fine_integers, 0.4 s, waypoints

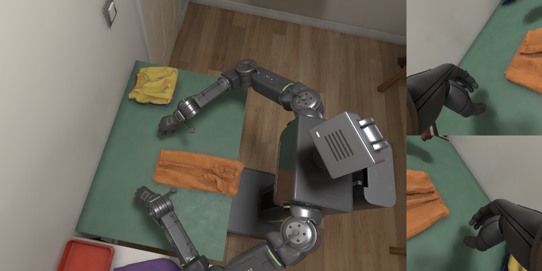R 564 -131 92, 0 0 -100, 91 41 0, 22, tips 13 22 104, 18 57 105, 4 57 106, -11 57 102, -23 59 92. L 579 160 82, 0 0 -100, -91 40 0, 31, tips 13 -18 105, 17 -61 105, 4 -61 105, -10 -61 103, -23 -63 92. Base. Camera 398 262 1155, 1 -36 -93, -98 -20 7
56436,-13071,9212,-17070,-26340,-9,2194,1251,2224,10433,1763,5657,10532,353,5699,10550,-1069,5714,10206,-2341,5921,9185,57919,15953,8221,17129,-26317,-7,3069,1272,-1758,10462,1715,-6082,10485,358,-6093,10530,-1047,-6148,10251,-2283,-6286,9187,0,0,0

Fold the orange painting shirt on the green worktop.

56678,-11517,8295,-17069,-26330,10,3823,1250,1163,10433,1763,6725,10533,353,6666,10551,-1069,6681,10206,-2341,6836,9185,57958,14349,7480,17115,-26352,18,4563,1271,-948,10462,1715,-6906,10546,358,-6909,10530,-1047,-6964,10251,-2284,-7102,9187,14,-1,0
